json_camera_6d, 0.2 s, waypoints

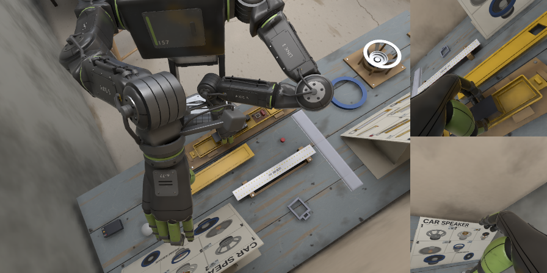R -33 122 482, 9 36 93, 0 93 -37, 96, tips 15 -12 123, 21 106 124, 4 106 125, -13 107 122, -28 104 102. L 59 -7 963, 1 26 97, -51 -83 23, 29, tips 15 -24 124, 24 -68 125, 6 -68 125, -10 -42 56, -22 -42 51. Base. Camera 951, -8 -37 -93
{"right": {"position": [-0.033, 0.122, 0.482], "rotation": [0.996, -0.034, -0.080, 0.003, 0.931, -0.366], "gripper": 0.096, "thumb": [0.015, -0.012, 0.123], "index": [0.021, 0.106, 0.124], "middle": [0.004, 0.106, 0.125], "ring": [-0.013, 0.107, 0.122], "little": [-0.028, 0.104, 0.102]}, "left": {"position": [0.059, -0.007, 0.963], "rotation": [-0.857, 0.500, -0.124, -0.515, -0.826, 0.229], "gripper": 0.029, "thumb": [0.015, -0.024, 0.124], "index": [0.024, -0.068, 0.125], "middle": [0.006, -0.068, 0.125], "ring": [-0.010, -0.042, 0.056], "little": [-0.022, -0.042, 0.051]}, "base": [0.000, 0.000, 0.000]}

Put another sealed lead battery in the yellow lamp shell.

{"right": {"position": [-0.033, 0.122, 0.482], "rotation": [0.996, -0.035, -0.079, 0.004, 0.930, -0.366], "gripper": 0.096, "thumb": [0.015, -0.012, 0.123], "index": [0.021, 0.106, 0.124], "middle": [0.004, 0.106, 0.125], "ring": [-0.013, 0.107, 0.122], "little": [-0.028, 0.104, 0.102]}, "left": {"position": [0.062, -0.005, 0.970], "rotation": [-0.858, 0.498, -0.130, -0.514, -0.832, 0.209], "gripper": 0.014, "thumb": [0.018, -0.053, 0.115], "index": [0.022, -0.052, 0.120], "middle": [0.006, -0.056, 0.120], "ring": [-0.011, -0.042, 0.057], "little": [-0.022, -0.042, 0.051]}, "base": [0.000, 0.000, 0.000]}
